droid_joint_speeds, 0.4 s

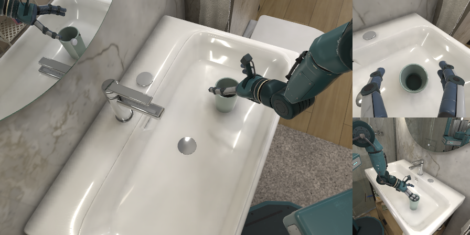R joints 65 -100 70 104 22 -49 87, 536 91 153, 79 21 -58, 26 -97 0, 104, tips 0 -59 123, 10 59 123, -10 59 123. Torso joints 818. Camera 147 346 798, 45 -10 -89, -34 -94 -7

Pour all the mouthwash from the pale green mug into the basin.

[-0.07, 0.09, 0.25, -0.18, -0.04, -0.06, 0.03, 0.09, 0.000, 0.010, 0.000, 0.000, -0.011, 0.000, 0.000, -0.011, 0.000, 0.000]
